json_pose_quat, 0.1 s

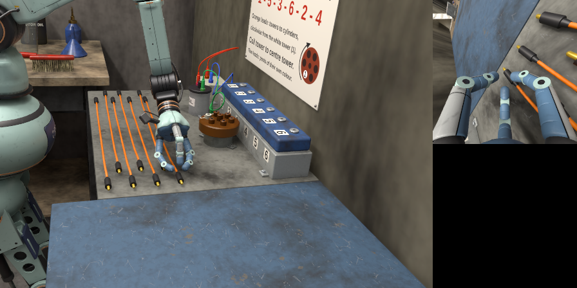R 421 -278 37, 1 -82 -57, 0 57 -82, 25, tips 0 -21 146, 17 10 147, -18 10 147. Base. Camera 192 -1217 552, 30 86 -42, 95 -29 8
{"arm": {"position": [0.421, -0.278, 0.037], "rotation": [0.004, -0.004, 0.887, -0.462], "gripper": 0.025, "thumb": [0.000, -0.021, 0.146], "index": [0.017, 0.010, 0.147], "middle": [-0.018, 0.010, 0.147]}, "base": [0.000, 0.000, 0.000]}

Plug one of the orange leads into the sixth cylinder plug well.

{"arm": {"position": [0.419, -0.284, 0.028], "gripper": 0.024, "thumb": [0.000, -0.021, 0.147], "middle": [-0.017, 0.010, 0.147]}}
